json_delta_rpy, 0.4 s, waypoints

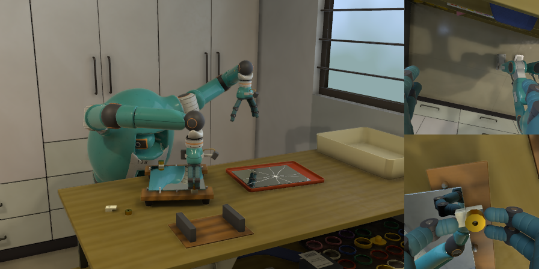R 651 -133 65, 1 -1 -100, 79 -62 1, 29, tips 0 -24 130, 12 22 131, -12 22 131. L 270 450 171, -1 0 -100, 0 -100 0, 126, tips 0 75 145, 12 -74 147, -12 -74 147. Base. Camera 1829 -1001 640, -77 59 -26, 61 79 0

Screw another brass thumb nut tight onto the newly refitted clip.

{"right": {"position": {"x": 0.1, "y": 0.3, "z": -0.1}, "rotation": {"roll": -0.5, "pitch": 0.4, "yaw": 44.9}, "grip": 0.14, "thumb": {"thumb_x": 0.0, "thumb_y": 5.5, "thumb_z": 0.0}, "index": {"index_x": 0.0, "index_y": -6.6, "index_z": 0.0}, "middle": {"middle_x": 0.0, "middle_y": -4.5, "middle_z": 0.0}}, "left": {"position": {"x": -0.2, "y": -0.3, "z": 0.2}}}
